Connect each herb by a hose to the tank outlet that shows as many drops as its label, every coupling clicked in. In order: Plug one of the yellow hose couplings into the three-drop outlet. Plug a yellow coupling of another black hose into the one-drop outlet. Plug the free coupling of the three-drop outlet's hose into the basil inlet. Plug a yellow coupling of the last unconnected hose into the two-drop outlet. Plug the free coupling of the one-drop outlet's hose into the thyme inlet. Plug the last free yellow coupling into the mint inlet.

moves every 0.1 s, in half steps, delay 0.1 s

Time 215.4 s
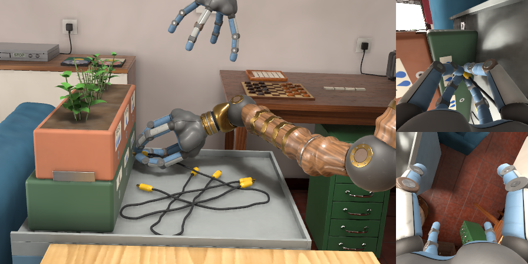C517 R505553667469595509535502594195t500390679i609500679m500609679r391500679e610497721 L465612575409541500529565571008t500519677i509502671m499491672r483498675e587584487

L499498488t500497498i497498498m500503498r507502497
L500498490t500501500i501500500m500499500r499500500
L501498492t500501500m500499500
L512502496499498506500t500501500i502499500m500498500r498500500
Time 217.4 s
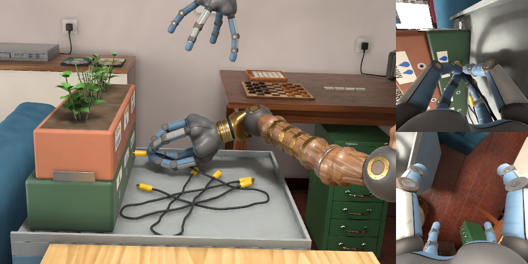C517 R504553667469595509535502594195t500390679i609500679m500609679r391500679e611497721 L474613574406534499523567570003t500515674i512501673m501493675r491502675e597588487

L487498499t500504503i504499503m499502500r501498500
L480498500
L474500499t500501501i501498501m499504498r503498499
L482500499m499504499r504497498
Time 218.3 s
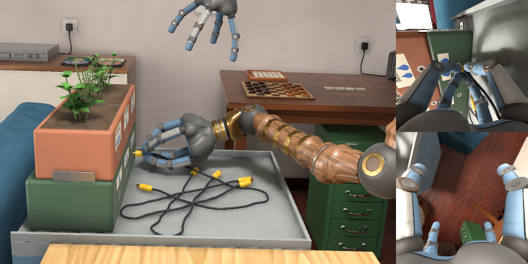C517 R505553667469595509535502594195t500390679i609500679m500609679r391500679e610497721 L471613575406534499524567570008t500520677i516500676m500492676r489502677e594587488

L478500491i493500497m500510495r511498495
L473498487t500493496i492499496m500511494r512498493
L469498485t500492496i492499495m500512494r513498493
L469500485t500491496i491499495m500512493r514497492
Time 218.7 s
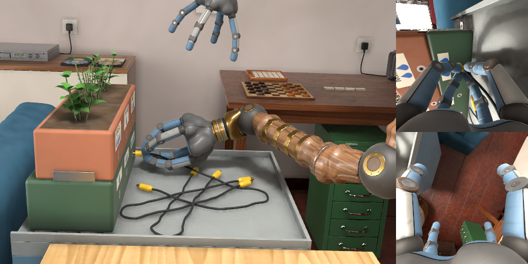C517 R505553667469595509535502594195t500390679i609500679m500609679r391500679e610497721 L471613574406535500524567570008t500521677i515501675m500494676r489503677e594587488

Lt500490495i490499494m500513492r515497491
Lt500489494i489499493m500514491r516496490
Lt500488494i488499493m500515491r517496490
L469500488t500487493i487498492m500516490r518496489
L464496482t500486493i486498492r519496489e471484494
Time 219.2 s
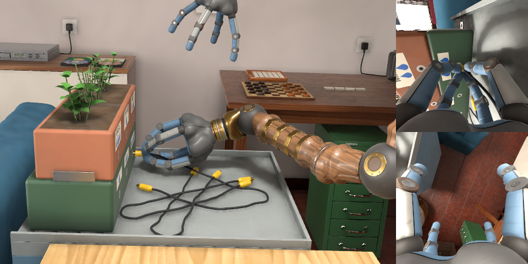C517 R505553667469595509535502594195t500390679i609500679m500609679r391500679e610498721 L470613574406535500525567570007t500521678i514502675m500494675r489504676e594587487

L459494478i485498491m500517489r520496488
L457494479t500484492i484498490m500518488r521496487
Lt500483491i483498489m500519487r523496486
L459496481
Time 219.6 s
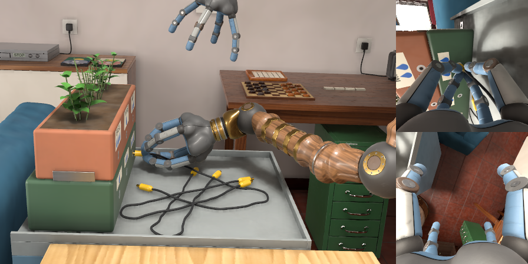C517 R505553667469595509535502594195t500390679i609500679m500609679r391500679e610497721 L470612574407536501526566570007t500522678i514502674m500495675r489504676e593586486

Lt500482490i481498488m500521485r525495484
hold
L457494479t500480489i479498486m500523483r526496482
L457492479i478498486m500524483r527495482
Lt500479488i477498485m500525482r529495481
Lt500478488i476498484m500525481r529496480
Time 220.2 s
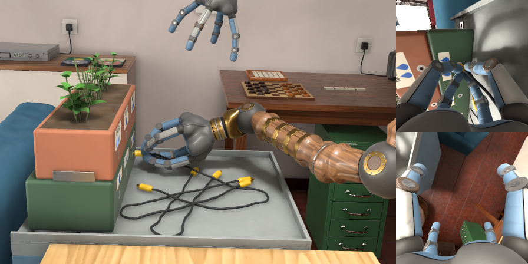C517 R505553667469595509535502594195t500390679i609500679m500609679r391500679e610497721 L470612574407536501526566570007t500521677i514502674m500495675r489504676e593586486

Lt500478487i475498483m500526480r530496479
Lt500477487i474498482m500527479r531495478
L459494481t500476486i474498481m500528478r532495477
L457494482i473498481m500529477r533496476
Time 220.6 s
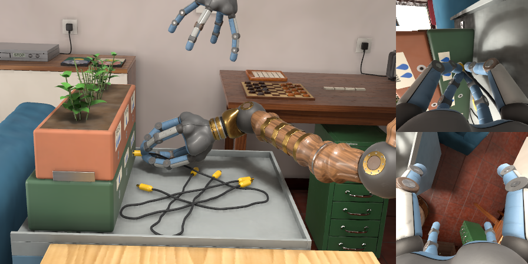C517 R505553667469595509535502594195t500390679i609500679m500609679r391500679e610497721 L470612574407536501526566570006t500521677i514502675m500495675r489504676e593586486

L454492482t500475485i472498480m500530476r534496475
Li471498479m500531475r534496474
Lt500474484i470499478m500532474r536496473
Li469499477m501533473r536496472
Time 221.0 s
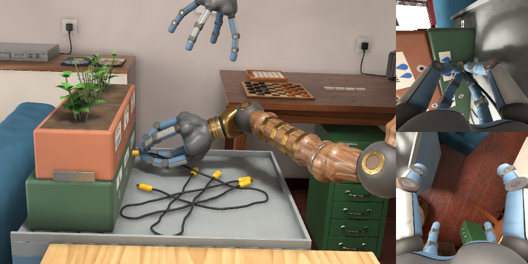C517 R505553667469595509535502594195t500390679i609500679m500609679r391500679e610497721 L469612573407536501526566570006t500521677i514501674m500495675r489504676e592586486

hold
Lm500532473
L467494485t500480489i477499485m500522482r527496481
L472494486t500491497i494499497m500501496r506497495
L485494486t500500501i507499503m500485503r491497502
L495494486t500501502i509499505m500483505r488497503
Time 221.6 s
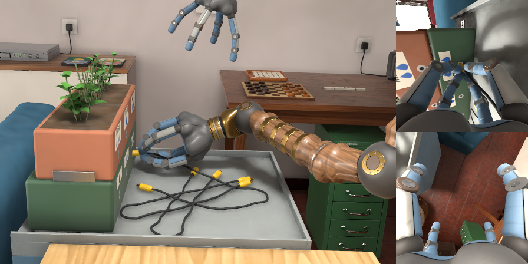C517 R504553667469595509535502594195t500390679i609500679m500609679r391500679e610497721 L469612573407536501526567570010t500521678i514500675m500491674r487502676e593586486

L506494488t500501502i510499505m500485505r488497503
L520492490i506500503m500493502r493499502e512506499
L525492494t500497499i501500500r498500500e510506497
L526490495501498502500r501500500e513506501
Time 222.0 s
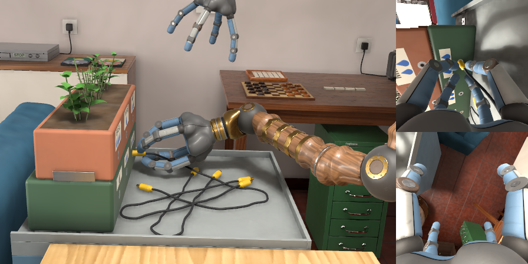C517 R504553667469595509535502594195t500390679i609500679m500609679r391500679e610497721 L471611571406534499524567570027t500524681i523500679m500478679r477500679e596588485

L530482498t500497498e516506501
L538472497500500497500t500496497
L552464489501500492500t500495497
L562464477502498486500t500495497e536512491
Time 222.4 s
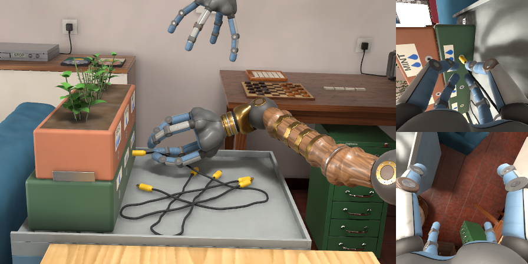C517 R504553667469595509535502594195t500390679i609500679m500609679r391500679e611497721 L480606571407537499526566571024t500522678i522500679m500478679r478500679e603590484

L573474464504496475500t500499500e535510487
L579484452506496464500t500501501e532508486
L584492446505494456500t500502501e529506489
L586496442504494452500e524506495
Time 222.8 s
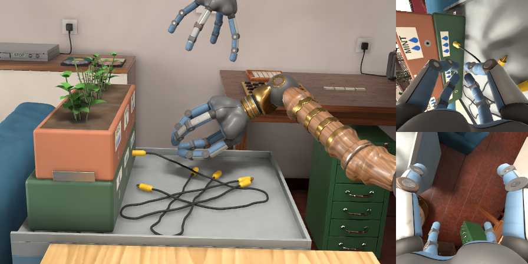C517 R505553667469595509535502594195t500390679i609500679m500609679r391500679e611497721 L497602562418558499538555574024t500521679i522500679m500478679r478500679e611592480

L585496440505494449500e520506503
L587496439505494449500e518506511
L587498439503492450500e517508520
L582502442503492453500e515508524
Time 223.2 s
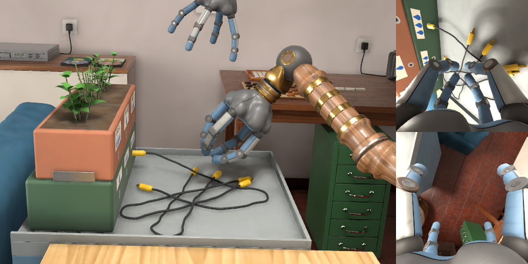C517 R505553667469595509535502594195t500390679i609500679m500609679r391500679e611497721 L516603550444583500552536577025t500522679i522500679m500478679r478500679e616593480

L558504460502494466500
L529504479500496480500
L516504488499498488500
L515504489498498491500
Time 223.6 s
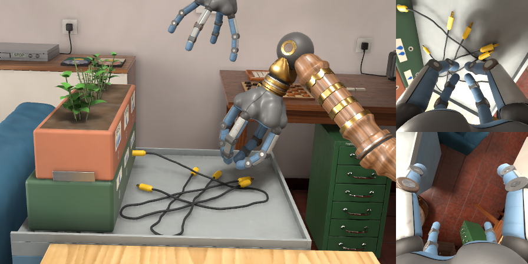C517 R505553667469595509535502594195t500390679i609500679m500609679r391500679e611497721 L525603544459591500556526579025t500522679i522500679m500478679r478500679e618594483

L515502487500498493500
L516502488500498493500
L516502488500498493500
L515502489501500492500
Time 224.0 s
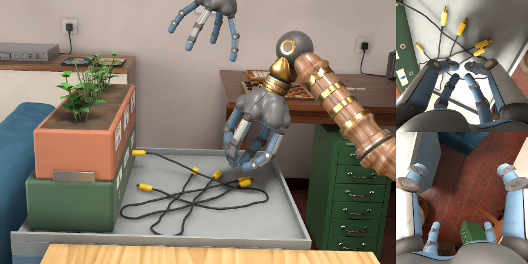C517 R505553667469595509535502594195t500390679i609500679m500609679r391500679e611497721 L528604542464593499556523580025t500522679i522500679m500478679r478500679e619594484

L513502488501500492500
L513502491501498494500e493496490
L512502493501498494500e464482447
L511502492501500494500e433464405
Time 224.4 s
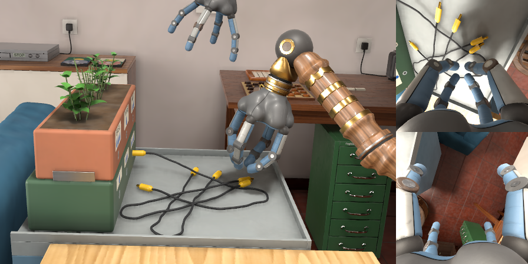C517 R505553667469595509535502594195t500390679i609500679m500609679r391500679e611497721 L531604541468595499556519580025t500522679i522500679m500478679r478500679e616593479

L514502485501500492500e421450392
L531506475501498482500e434450407
L550512463501496472500e452450418
L550512466503496473500e469458434
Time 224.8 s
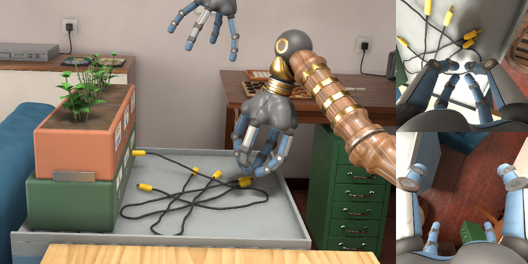C517 R504553667469595509535502594195t500390679i609500679m500609679r391500679e611497721 L538606536480598499557513581025t500522679i522500679m500478679r478500679e603583458

L534506475502496479500e478470457
L519502486e486484481
L508500494501500494500e492494493
hold
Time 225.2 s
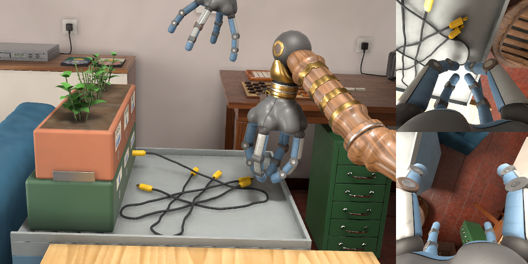C517 R505553667469595509535502594195t500390679i609500679m500609679r391500679e611497721 L543608533489599499556507582025t500522679i522500679m500478679r478500679e600578452

hold
L504506505500500497500e490496500
L507514512499500496500e480492500
L507524520500500493500e473486497
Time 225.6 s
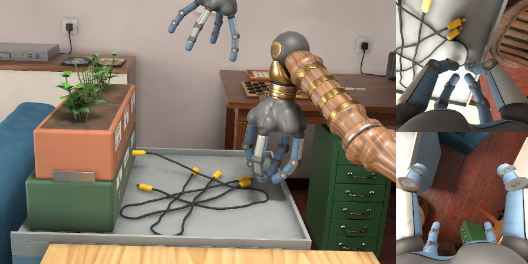C517 R505553667469595509535502594195t500390679i609500679m500609679r391500679e611497721 L543609534491600499557506582025t500522679i522500679m500478679r478500679e598578451

L511532525501500492500e468482494
L510538520501500494500e469478488
L507538512502500496500e473476483
L504530505e480478483
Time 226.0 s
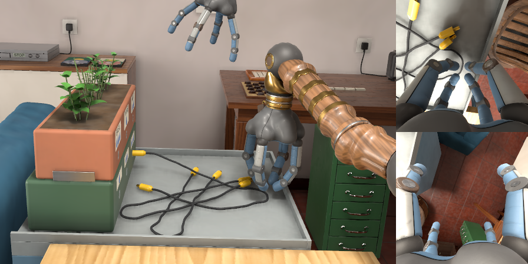C517 R504553667469595509535502594195t500390679i609500679m500609679r391500679e611497721 L545617539496600499557503582025t500522679i522500679m500478679r478500679e592573449

L503520500502500499500e485482486
L502512499e486482488
L502506499e485484489
Le490490493
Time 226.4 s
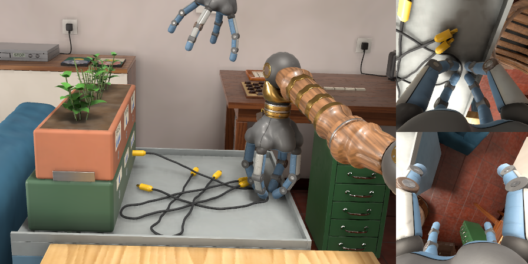C517 R505553667469595509535502594195t500390679i609500679m500609679r391500679e611497721 L545620539497600500557502582024t500522678i522500679m500478679r478500679e589569446

hold
hold
Lt500496500i495500500m500504500r504500500
hold
Lt500496500i495500500m500505500r505500500
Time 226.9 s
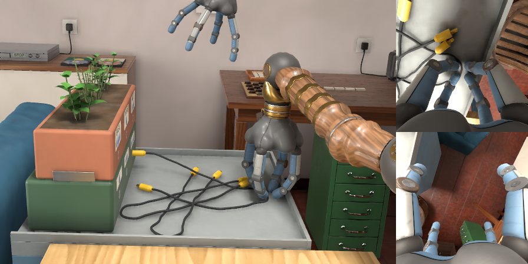C517 R505553667469595509535502594195t500390679i609500679m500609679r391500679e611497721 L545620539497600500557502582021t500520679i521500679m500479679r480500679e588569446

Lt500496500i495500500m500505500r505500500
Lt500496500i495500500m500505500r505500500
Lt500496500i495500500m500505500r505500500
Lt500496500i494500500m500505500r505500500
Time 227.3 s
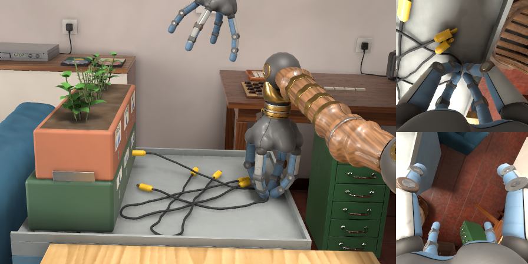C517 R505553667469595509535502594195t500390679i609500679m500609679r391500679e611497721 L545620539497600500557502582011t500515679i515500679m500485679r486500679e588569446

Lt500496500i494500499m500506499r505500500
L502502499t500495500i494500499m500506499r505500500
Lt500495499i492500500m500507499r506500499
L498502494t500494499i492500501m500508500r507500501
